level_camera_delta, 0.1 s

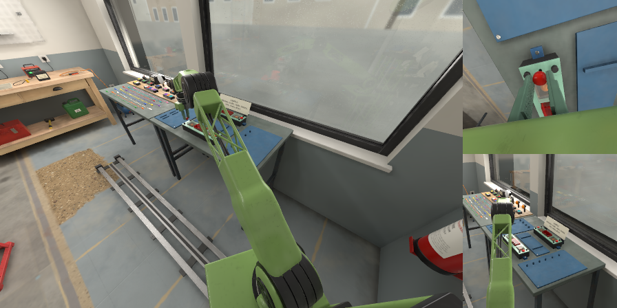R -333 577 1027, 0 100 0, 62 0 79, 23. Base. Head -16 42. Camera 1474, 0 67 74, 100 0 0

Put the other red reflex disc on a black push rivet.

R501507500500500500490 B500500500
